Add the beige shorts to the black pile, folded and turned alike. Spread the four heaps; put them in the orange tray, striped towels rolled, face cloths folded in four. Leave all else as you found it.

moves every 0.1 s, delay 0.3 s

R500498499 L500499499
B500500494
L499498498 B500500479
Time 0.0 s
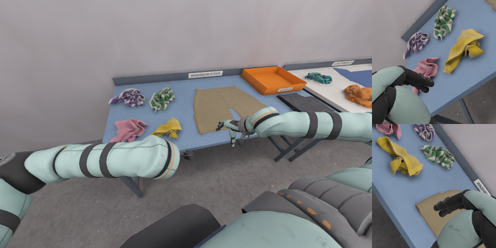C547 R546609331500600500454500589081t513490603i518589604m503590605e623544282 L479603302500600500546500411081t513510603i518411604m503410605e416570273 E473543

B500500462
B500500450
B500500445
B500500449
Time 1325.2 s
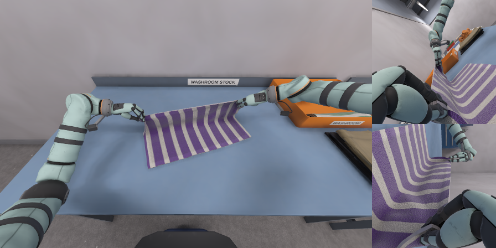C548 R561594363475576560403486479000t512532605i518543606m504541606e612535277 L453596341553584510417554484000t513465605i518458605m503460606e401600269 E500536

R498515514503503500500 L496514515
R498515514503503501500 L496514515500499502500
R498514514503503501500 L496514514
R498514513 L496513514500499502500
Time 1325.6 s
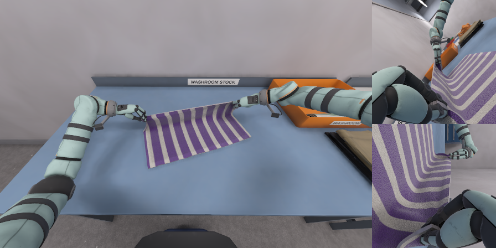C548 R559601369477574564403486481000t512532605i518543606m504542606e608542282 L452603347552585511417553482000t513465605i518458605m503460606e405600272 E500536

R498514512503502500500 L496512513
R499514511503503500500 L497512512500498502500
R499513510502503500500 L497512510
R499507505 L498507506
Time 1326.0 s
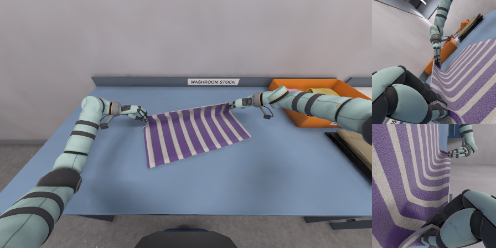C548 R558608376478572566402486483000t512532605i518543606m504542606e603548286 L450610354550586511416551482000t513465605i518458605m503460606e408598276 E500536

hold
R502499499
R502499499
hold
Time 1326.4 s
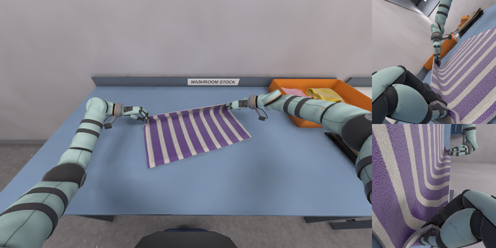C548 R557612379479570568402486485000t512532605i518543606m504542606e600554288 L449615358549586511416551481000t513465605i518458605m503460606e411596279 E500536

Ri497474485 L499498499
R503499500t505530484i498484491m500492494
R504499501t502505496i500505499m500508498
R505499501t501487499i500517500m500520500
R505499501t501483500i499519500m501517499
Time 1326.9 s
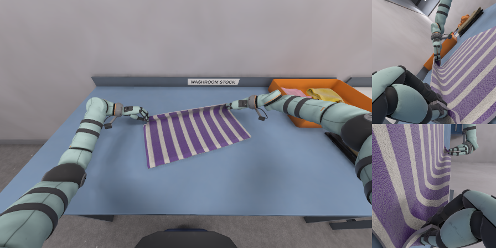C548 R557612380480570568402486485000t512532605i518543606m504542606e599554289 L449614358549586511416551480000t513465605i518458605m503460606e411596279 E500536

R504499501t501481500i499517499m502514498
R503499501t500491500i500507500m501505499
R503499500i500501500m501501500
R503499500
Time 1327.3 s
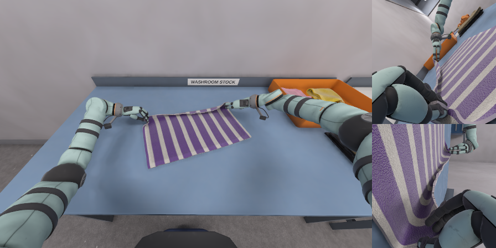C548 R559612381480570568402486485025t513522604i518559606m503560606e599555289 L449614358549586511416550480000t513465605i518458605m503460606e411596279 E500536

R503498501t500501500
R502498501i500499500
hold
hold
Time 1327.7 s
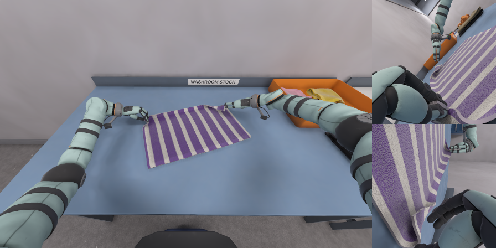C548 R561612382480570568402486485034t513516604i518562605m504562605e598555289 L449614358549586511416550480000t513465605i518458605m503460606e411596279 E500536

R500498498
hold
hold
R500498497
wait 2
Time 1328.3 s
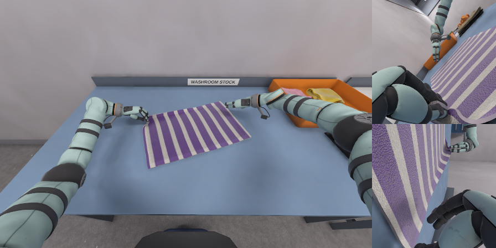C548 R561612382480570568402486486032t513517604i518561605m504562605e597556290 L449614358549586511416550480000t513465605i518458605m503460606e411596279 E500536

hold
R508490496499502500500
R517482493498504500500
R519480491497504499500
R518480491496504500500e506482496
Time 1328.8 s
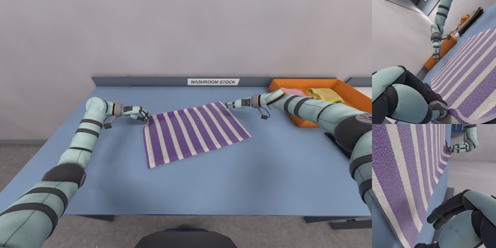C548 R561612382480570568402486486032t513517604i518561605m504562605e598556290 L449614358549586511416550480000t513465605i518458605m503460606e411596279 E500536

R510478490494504501500e504480496
R501477488492505501500
R498478488491505501500
R497478488491505502500
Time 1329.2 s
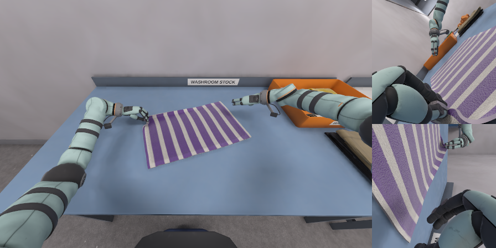C548 R569605379485573566401486492032t513517604i518561605m504562605e603548286 L449614358549586511416550480000t513465605i518458605m503460606e411596279 E500536

R497477488491505502500
R498478488491504501500
R499486492494503501500
hold
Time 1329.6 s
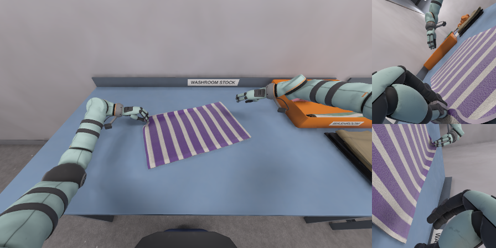C548 R570596374488581558401483502032t513517604i518561605m504562605e606538283 L449615358549586511416550480000t513465605i518458605m503460606e411596279 E500536

hold
hold
hold
R499498498
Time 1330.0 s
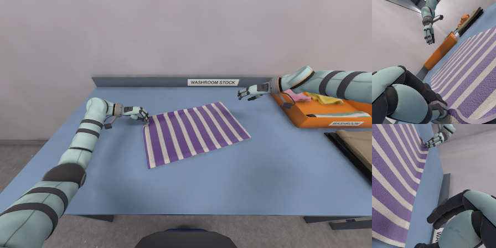C548 R569591371489585551402482509032t513517604i518561605m504562605e607532281 L449615358549586511416550480000t513465605i518458605m503460606e411596280 E500536

R498498498
R499498499
hold
hold
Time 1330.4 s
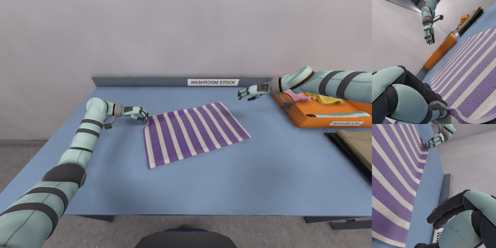C548 R569591371489585551402482508032t513517604i518561605m504562605e607532281 L449615358549586511416550480000t513465605i518458605m503460606e411596279 E500536

hold
R498498499
R494497500501501501500
R487495503501504504500
R479494506501507507500
R471492508501510510500
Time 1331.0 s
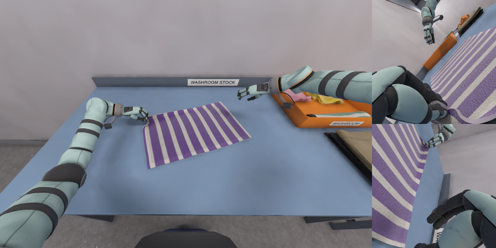C548 R569591372489585551402482508032t513517604i518561605m504562605e606532281 L449615358549586511416550480000t513465605i518458605m503460606e411596279 E500536

R465490509500513512500
R460488508499516515500
R457488506497519518500
R456489502494521519500
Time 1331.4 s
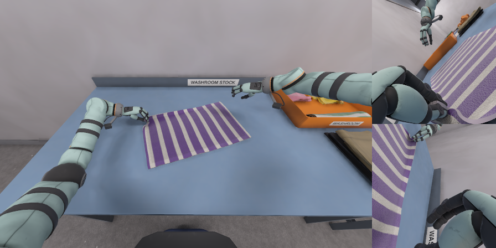C548 R560589375486583553406472518032t513517604i518561605m504562605e605533282 L449615358549587511416550480000t513465605i518458605m503460606e411596279 E500536

R456491496490523519500
R458495490487524519500e490507509
R461499482484525517500e491511509
R465504473481524514500
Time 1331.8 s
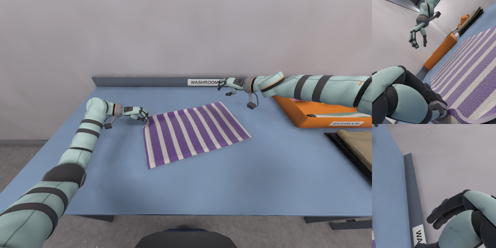C548 R541585378480582553424453545032t513517604i518561605m504562605e602534285 L449615358549586511416550480000t513465605i518458605m503460606e411596279 E500536

R470508465480523510500e490507508
R475510458480521506500e490508508
R480510453480519502500e489506508
R485508450481516498500e490505507
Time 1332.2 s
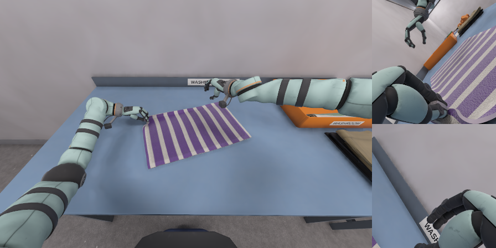C548 R524585370475588540461453579032t513517604i518561605m504562605e599536288 L449615358549586511416550480000t513465605i518458605m503460606e411596279 E500536

R491506449484512495500e491506506
R495503451486509493500e490506506
R499501455489507491500e491505506
R502499462492504491500e491505505
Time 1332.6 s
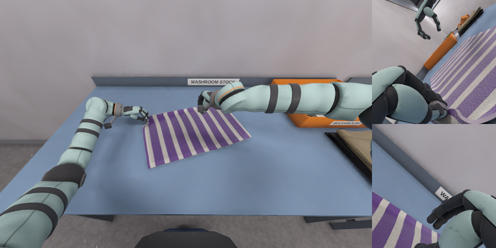C548 R516589352479595521487476596032t513517604i518561605m504562605e595539291 L449614358549586511416550480000t513465605i518458605m503460606e411596279 E500536

R503497470494502492500e495504503
R503496476496501493500e494503503
R503497483498501494500e495502503
R502498491e497502502
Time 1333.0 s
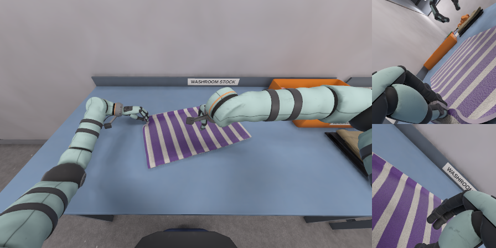C548 R514591329492600504499496600032t513517604i518561605m504562605e593541292 L449614358549586511416550480000t513465605i518458605m503460606e411596279 E500536

R501498496e498503501
Re500502500
hold
hold
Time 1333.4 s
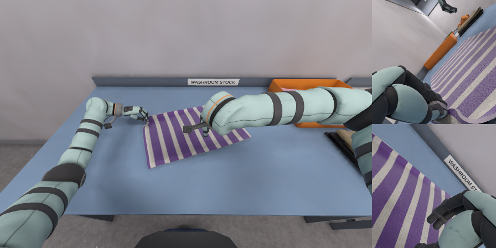C548 R516591322499600500500500600032t513517604i518561605m504562605e591542293 L449614358549586511416550480000t513465605i518458605m503460606e411596279 E500536

hold
hold
R501498500
R501499500
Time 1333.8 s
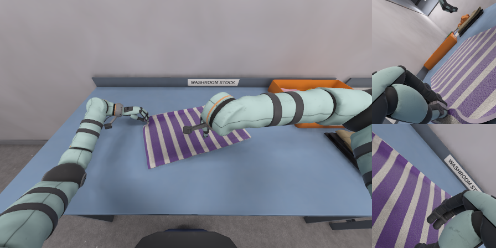C548 R516591321500600500500500600032t513517604i518561605m504562605e591542294 L449615358549586511416550480000t513465605i518458605m503460606e412596280 E500536

R501499499
hold
hold
hold
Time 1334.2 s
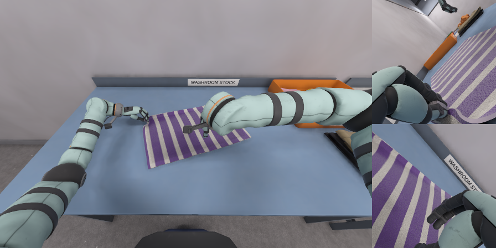C548 R516591322500600500500500600032t513517604i518561605m504562605e591542293 L449615358549586511416550480000t513465605i518458605m503460606e412596279 E500536

hold
L502498499 B499501499
L503498500 B499504499
L504498499500499500500 B499506498
L503499499 B498507498
L505499500 B498508498
L507497500 B498509497
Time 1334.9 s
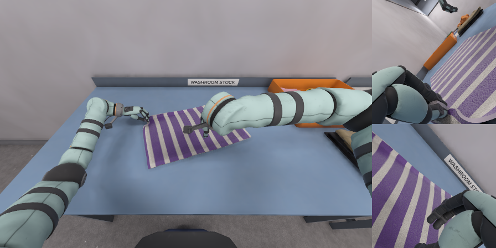C548 R516591322500600500500500600032t513517604i518561605m504562605e591542293 L450615359549587511416550480000t513465605i518458605m503460606e411596280 E500536

L507498500500499500500 B497511496
L507498500 B497512496
L508498500501499500500 B497513496
L509498501 B497514495
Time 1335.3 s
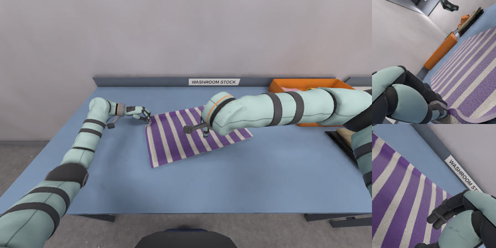C548 R516591322500600500500500600032t513517604i518561605m504562605e591542293 L452615359549586512416550480000t513465605i518458605m503460606e413596280 E500536

L509499501500499500500 B497515495
L509498501 B496515495
L509498501500499500500 B496515495
L510498501500498501500 B496515495
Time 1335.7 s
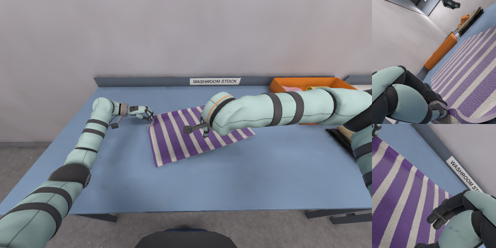C548 R516591322500600500500500600032t513517604i518561605m504562605e591542293 L456615360549586513416551479000t513465605i518458605m503460606e415597280 E500536

L511498501 B496516495
L510498501500499500500 B497516495
L509498501 B497515495
L509499502500499500500 B496514496
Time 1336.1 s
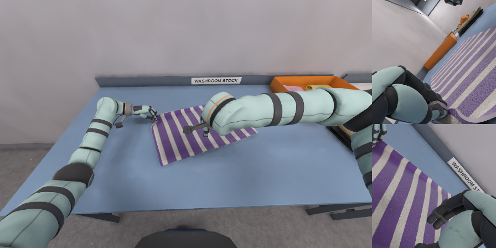C548 R516591322500600500500500600032t513517604i518561605m504562605e591542293 L460615361548587513417550477000t513465605i518458605m503460606e417597281 E500536

L509498501 B496514496
L509497500501499500500 B497514496
L508497501 B497512496
L507499501500499500500 B497511496
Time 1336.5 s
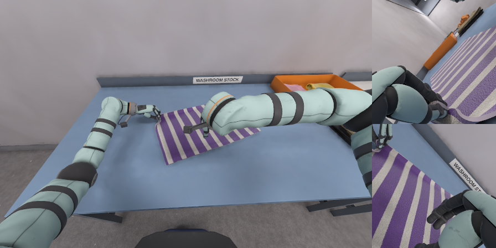C548 R516591322500600500500500600032t513517604i518561605m504562605e591542293 L464615362548586514417550476000t513465605i518458605m503460606e418597281 E500536

L507498501 B498510496
L506498500500499500500 B498509497
L505498500 B498508498
L504498499 B499506498
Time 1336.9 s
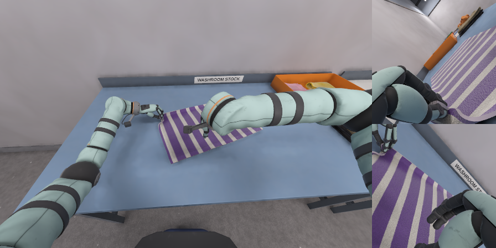C548 R516591322500600500500500600032t513517604i518561605m504562605e591542293 L468615363548586515417550475000t513465605i518458605m503460606e421598282 E500536

L503498499 B499504499
B499502499
L502498499
L503498498500499501500 B500501499
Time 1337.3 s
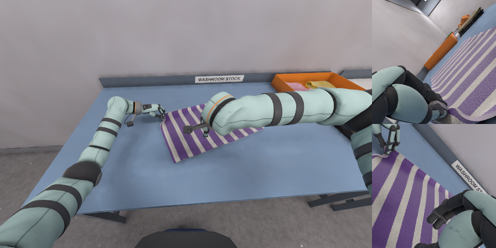C548 R516591322500600500500500600032t513517604i518561605m504562605e591542294 L470615364548586515418551474000t513465605i518458605m503460606e422598282 E500536

L501499498 B500503497
L498499498500499500500 B499505494
L496498498500498499500 B499506492
L496497498500498500500 B499508490
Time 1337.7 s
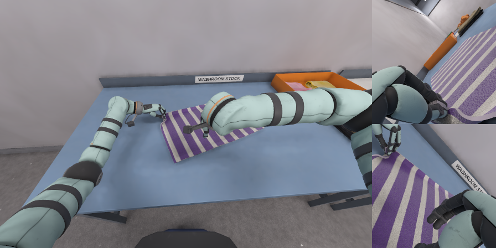C548 R516591322500600500500500600032t513517604i518561605m504562605e591542293 L470615364548587515417550474000t513465605i518458605m503460606e422598282 E500536

L497498498500498500500 B498509488
L496499498500497500500 B498511486
L495498497500496500500 B498512485
L494498498500497500500 B497513483
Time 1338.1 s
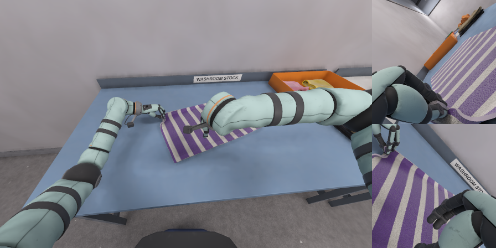C548 R516591322500600500500500600032t513517604i518561605m504562605e591542293 L469615364547587516418550472000t513465605i518458605m503460606e421599281 E500536

L494498498500497500500 B497514482
L494498497500496500500 B497515481
L494499497500496500500 B497515480
L494499497500496500500 B498516480
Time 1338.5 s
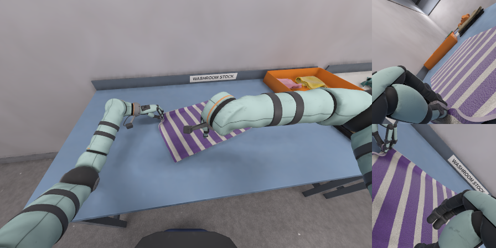C548 R516591322500600500500500600032t513517604i518561605m504562605e591542293 L467615363547587518420550468000t513465605i518458605m503460606e419601279 E500536

L494498497500496500500 B498516480
L494498498500496500500 B497515480
L495499497500497500500 B497514481
L496498496500497500500 B497514482
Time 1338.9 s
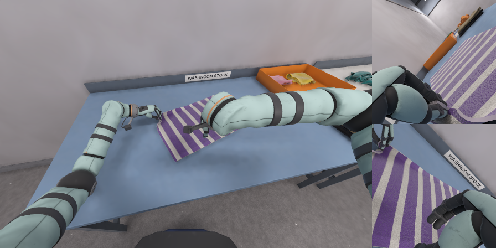C548 R516591322500600500500500600032t513517604i518561605m504562605e591542294 L465615363545587521422550463000t513465605i518458605m503460606e417603276 E500536

L496498497500497500500e501505497 B497513483
L496499497500497500500 B498512484
L497499498500497501500 B498511486
L497498499500498501500 B498510488
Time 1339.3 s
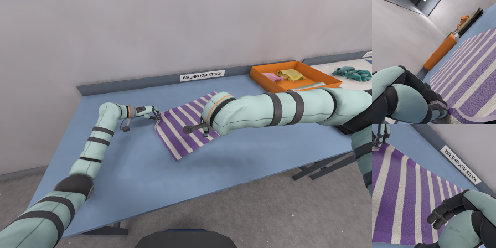C548 R516591322500600500500500600032t513517604i518561605m504562605e591542293 L462615362545586523424550460000t513465605i518458605m503460606e415604274 E500536

L498498498501498500500 B499508491
L499498497 B499506493
L500499498500499500500 B499504495
L500498499 B500502497
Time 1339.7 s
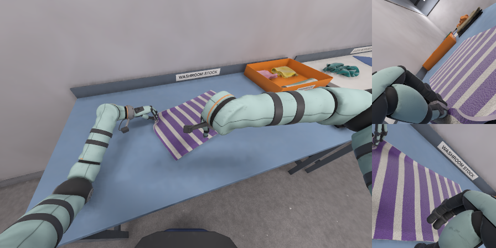C548 R516590322500600500500500600032t513517604i518561605m504562605e591542293 L460614361543587525425550456000t513465605i518458605m503460606e415606272 E500536

hold
hold
hold
hold
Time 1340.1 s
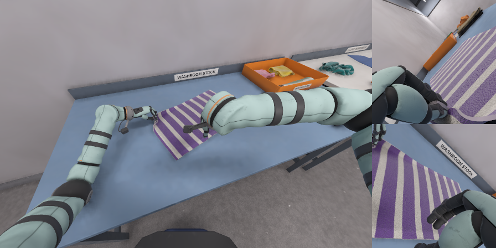C548 R516590322500600500500500600032t513517604i518561605m504562605e591542294 L460614361543586527426550455000t513465605i518458605m503460606e415606271 E500536

hold
L501498499e486491502
Le470480503
Le466474504
Le469471505
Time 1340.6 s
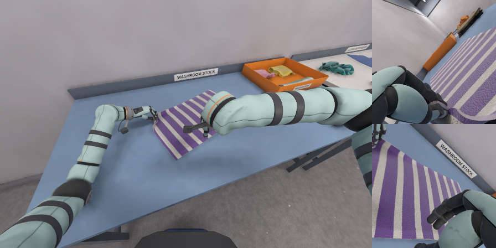C548 R516590322500600500500500600032t513517604i518561605m504562605e591542293 L460614361543586526426550455000t513465605i518458605m503460606e415606271 E500536

Le474468507
Le479467508
Le483468509
Le488469509
